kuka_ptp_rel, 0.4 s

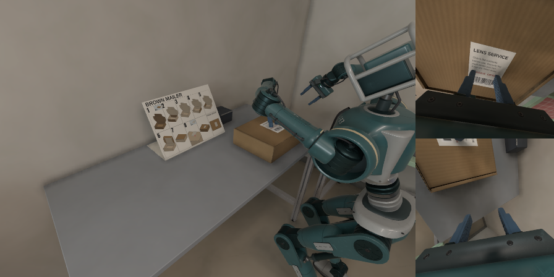R joints 145 64 -109 137 -87 83 -17, 383 -225 216, 61 -1 -80, 79 -1 61, 58. L joints 110 4 -104 69 -52 96 -119, 438 -19 111, -31 2 -95, -2 -100 -1, 41. Torso joints 268. Base. Camera -80 896 624, 65 -56 -52, -66 -75 -2

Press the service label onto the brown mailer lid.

L: PTP_REL {A1 -0.35, A2 0.26, A3 -0.10, A4 1.04, A5 -0.28, A6 -0.76, A7 0.52}
